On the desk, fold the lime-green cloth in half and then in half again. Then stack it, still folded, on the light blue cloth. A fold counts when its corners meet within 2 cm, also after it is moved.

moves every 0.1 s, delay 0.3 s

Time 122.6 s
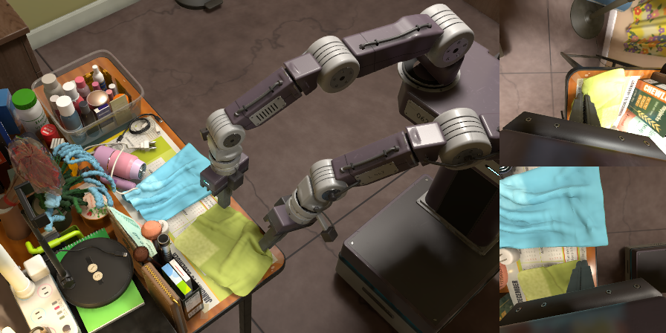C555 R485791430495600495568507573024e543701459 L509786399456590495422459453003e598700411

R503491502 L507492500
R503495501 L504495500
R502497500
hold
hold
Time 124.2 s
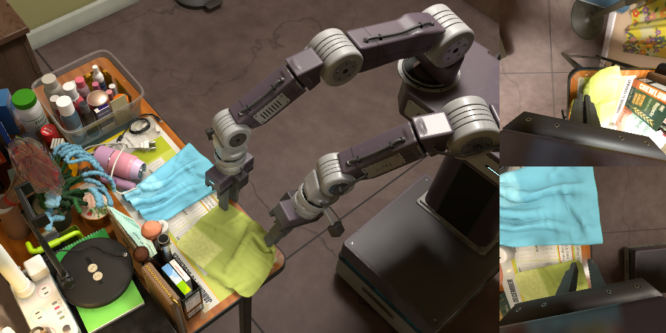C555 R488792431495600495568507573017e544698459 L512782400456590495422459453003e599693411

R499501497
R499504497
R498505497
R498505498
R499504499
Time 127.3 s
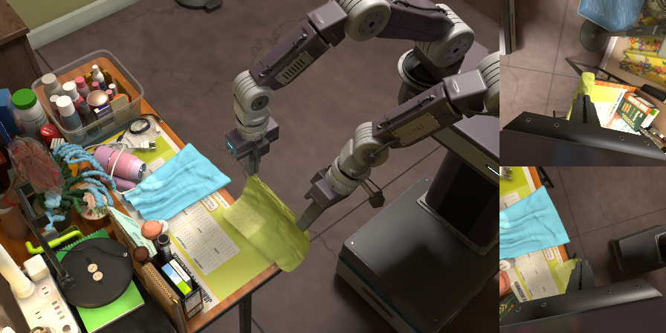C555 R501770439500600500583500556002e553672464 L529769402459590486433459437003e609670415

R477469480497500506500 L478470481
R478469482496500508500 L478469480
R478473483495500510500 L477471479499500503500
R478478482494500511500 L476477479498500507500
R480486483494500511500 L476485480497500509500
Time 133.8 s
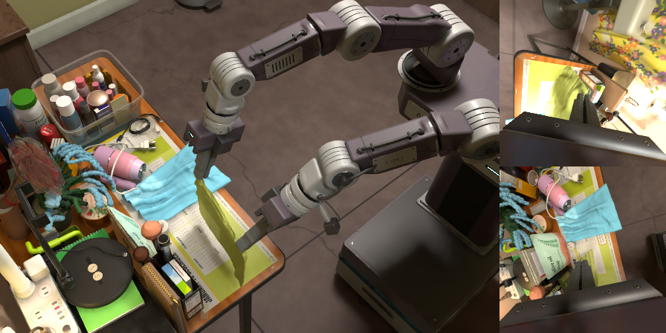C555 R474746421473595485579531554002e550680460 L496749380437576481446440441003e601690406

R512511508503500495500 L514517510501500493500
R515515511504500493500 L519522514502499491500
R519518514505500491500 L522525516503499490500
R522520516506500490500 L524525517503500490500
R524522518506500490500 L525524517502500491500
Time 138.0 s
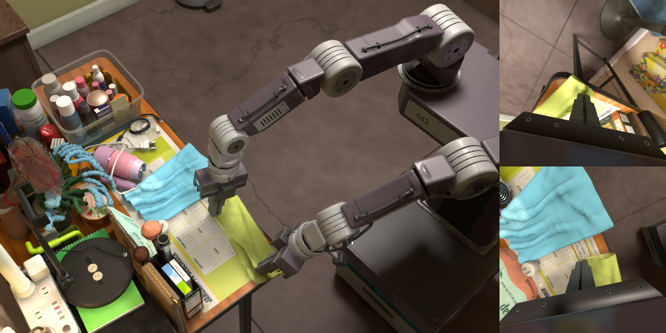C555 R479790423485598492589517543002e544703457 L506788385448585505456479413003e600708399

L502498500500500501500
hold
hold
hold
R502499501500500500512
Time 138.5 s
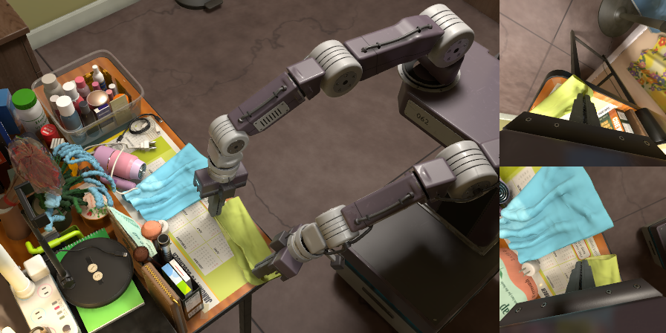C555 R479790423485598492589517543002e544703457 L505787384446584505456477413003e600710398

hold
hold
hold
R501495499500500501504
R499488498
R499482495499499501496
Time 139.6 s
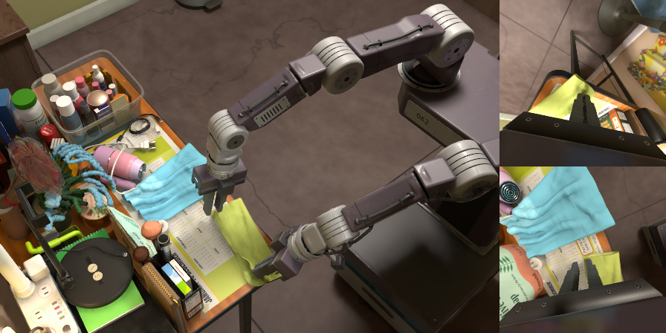C555 R479784421483598490587519545014e545700457 L505787383446584505457477413003e600709398

R518499462498483503492
R517500463497483503500
R515504469498486502500
R512513479499491501500
R509519488
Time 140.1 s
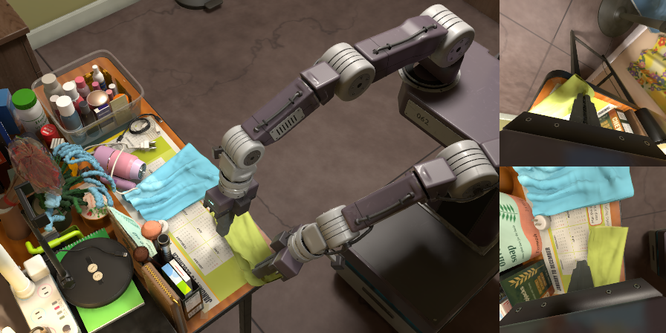C555 R486781403482597483571525566000e549699450 L505787383446584505457477413003e600709398

R506519495499499500500
R505515498
R503510500
R502505501
R501501501
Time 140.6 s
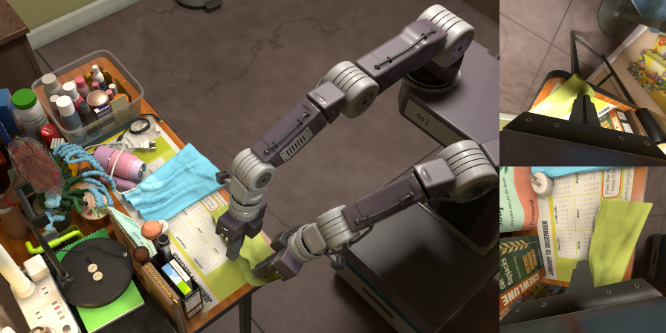C555 R491789393483596479561527575000e551707445 L505787383446584505457477413003e600709398

hold
hold
L499499499500500501500
L498498498500500502500
L496497496499499503500
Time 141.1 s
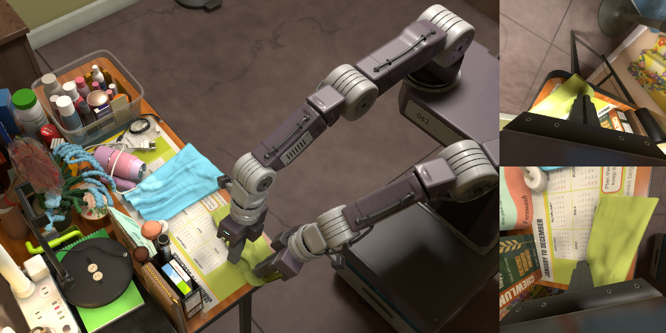C555 R491791392483596478561527575000e551708445 L505787383446584505457477413003e600709398

L495496496499499504500
L496496497499500504500
L497497498499500503500
L499498499500500502500
L501499500500500501500
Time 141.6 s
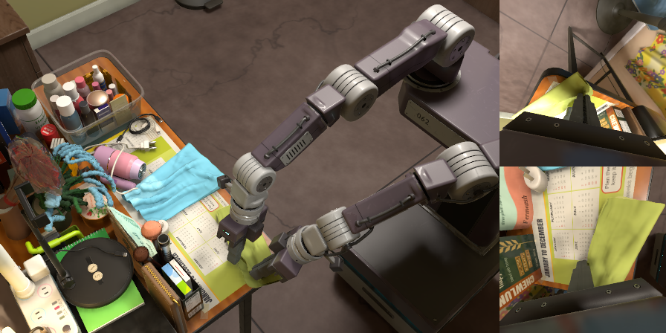C555 R491791392483596478561527575000e551708445 L503787382443582504458475413003e600710398

hold
hold
hold
R500496502
R499490504500500501510 L501499500
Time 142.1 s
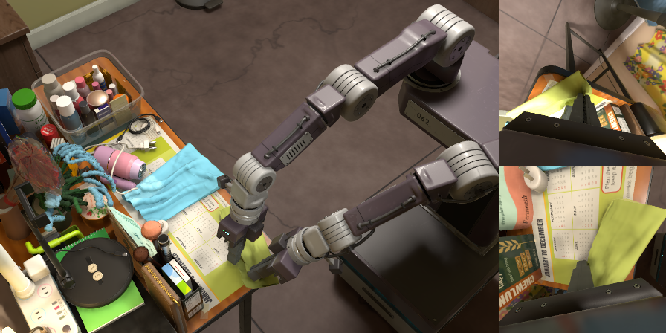C555 R491791392483596478561527575000e551708445 L502786381440580503459473413003e600709398

R497482506500502500509
R495476508499506499519
R495479511499514498500
R496485513498521497522
R496490514498526496500
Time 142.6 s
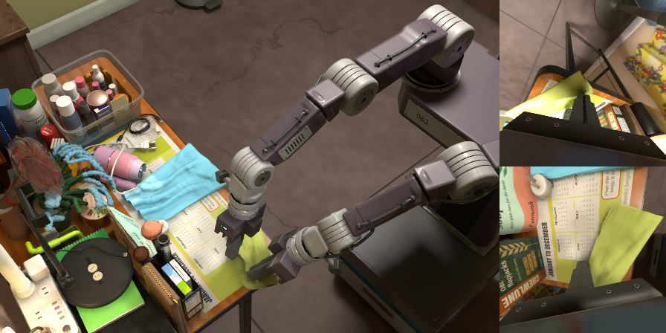C555 R489785394483596478564528572008e551703447 L502786381440580503459473413003e600709398

R496492515498529495511
R497494516498531494500
R497494516497531495511
R498494515497531495500
R498495514497531495511
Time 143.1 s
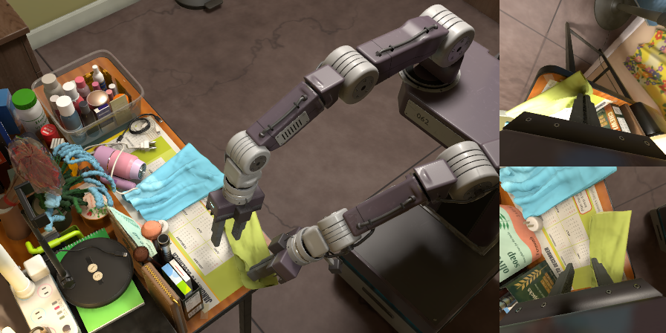C555 R486780402481597483591523534041e550698449 L502786381440580503459473413003e600709398

R499496511497531495500
R500498508497532496510
R501501503496532497500
R503503499495531498511
R504503497495531498500
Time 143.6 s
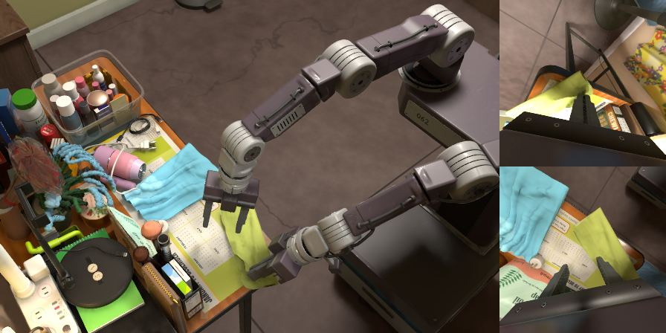C555 R485778407482598488597516484073e549697451 L502786381440580503459473413003e600709398

R504502496495531498511
R504503496495531498500
R504504496495531498505
R504504497496530499500
R504503497496528499500
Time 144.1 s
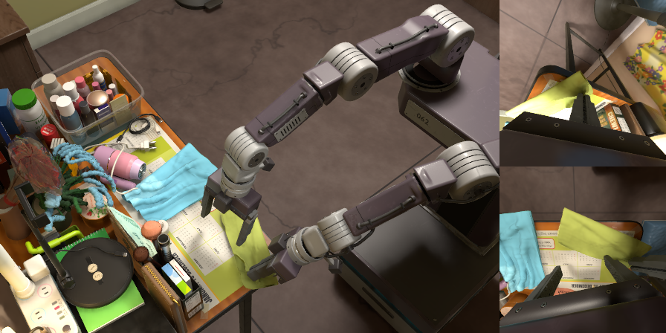C555 R486780406480597490569507428095e550698449 L502786381440580503459473413003e600709398

R503502498496521499500
R502501499497514499500
R502500500499507500500
R502499500
R502498500500500500500
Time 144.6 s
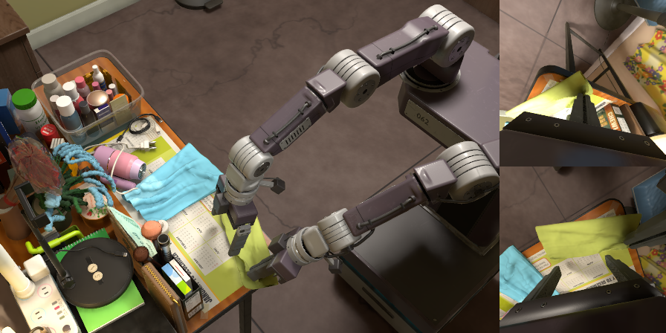C555 R486782405479597493534501406100e551700447 L502786381440580503459473413003e600709398

hold
hold
L502499500500500500517
hold
hold
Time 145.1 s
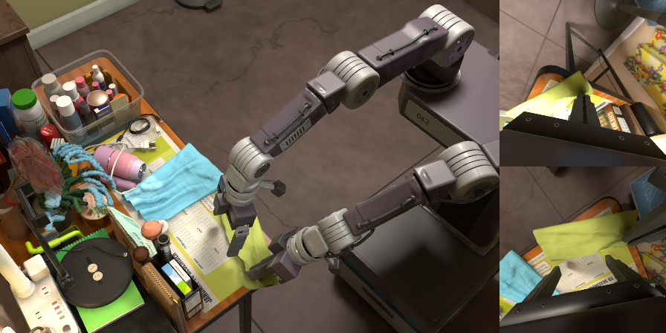C555 R487782405479597493531500405100e551701447 L502786381440580503459473413003e600709398

hold
L502497501500500500505
L503493501
L504488500500500500505
L505484499
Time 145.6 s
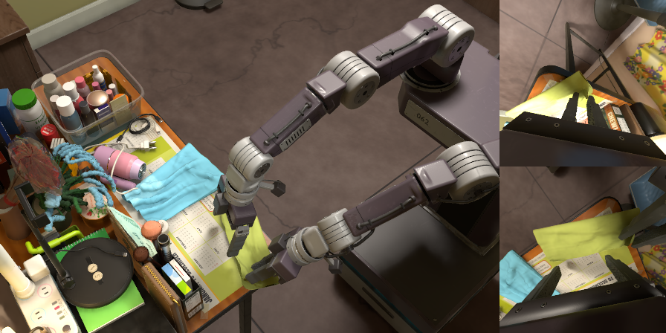C555 R487782405479597493531500405100e551701447 L502786381440580503459473413025e600709398

L505484499
L505487499
L504491500
hold
hold
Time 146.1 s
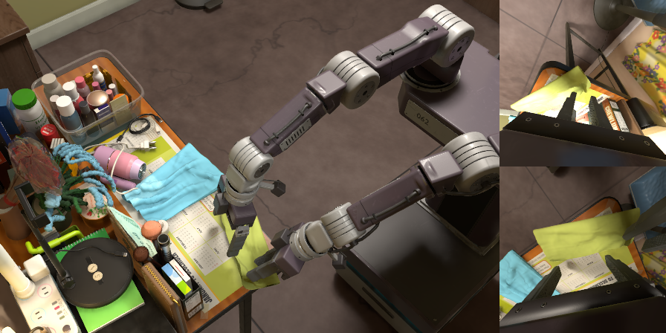C555 R487782405479597493531500405100e551701447 L504780381440580503459473413030e601701397

hold
R502499503500500499487 L508497498500499498500
R502499507500500498473 L516494495501497495500
R503499513500500497500 L527489491501495491500
R504498517499500496486 L536487487501493488500
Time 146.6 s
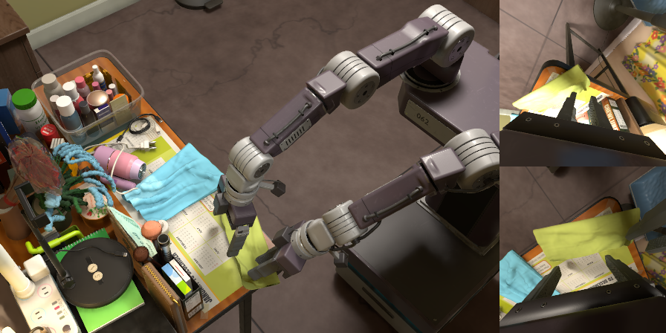C555 R487782405479597493531500405100e551701447 L504779381441581503459473413030e601700397

R505498520499501495500 L543484485502492485500
R504497520500501494486 L546483485502491484500
R504498521500501494500 L547483485502491483500
R504499521500500494487 L547483484502491483500
R505498521500500494500 L547483484502491483500
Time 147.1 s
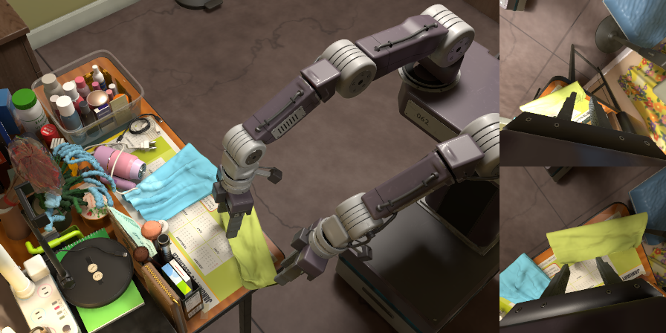C555 R488782412486599493530497405047e549697451 L520773375457590500464483408030e605688396

R505498521500500494493 L547482485502491483500
R504498520499501494500 L545483485502491483500
R504498519500501494500 L542484487502492485500
R503499514500500496500 L533487490502494488500
R503499509500500497500 L523491494501496492500
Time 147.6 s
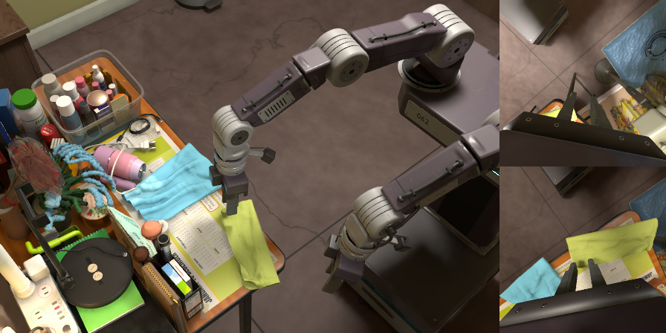C555 R489781424498600492529493404026e545695458 L546763367487599499478496403030e610678393

L512496496500498495500
R502499502 L505498499500499498500
L502500500
hold
hold
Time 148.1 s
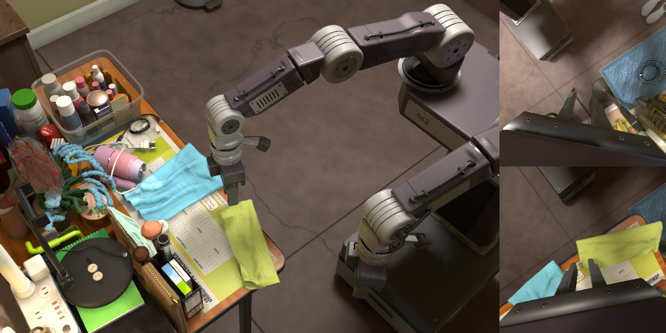C555 R490781428503600492528491404026e544696460 L555759363500600500484500401030e611678391

R500505500500500500503
R499513499
R499520499500499501500
R500521500
R501516500
R501508500500500500490
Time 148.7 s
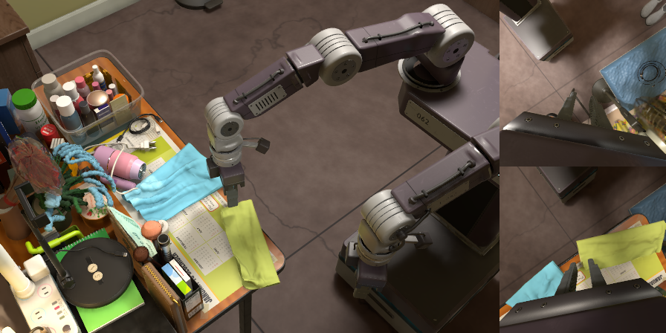C555 R489784428503600492528491404026e543699460 L555759363500600500484500401030e612678391

R501503500
R501501500500500500491
R502501499
R502501497500500500495
R503501496500500500495
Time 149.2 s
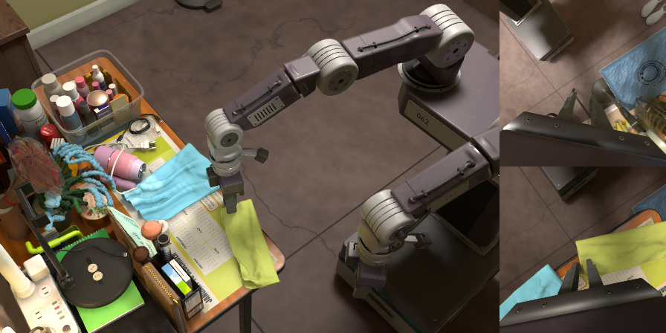C555 R489791428503600492529491405019e543705460 L555759363500600500484500401030e612678391

R503503495
R503503495
R503503495
hold
R503502499
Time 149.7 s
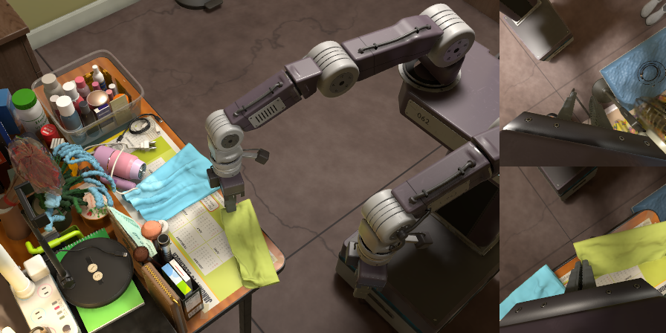C555 R489791427502600492529492405004e543706459 L555759363500600500484500401030e611678391

hold
hold
hold
hold
R503502500500500500512
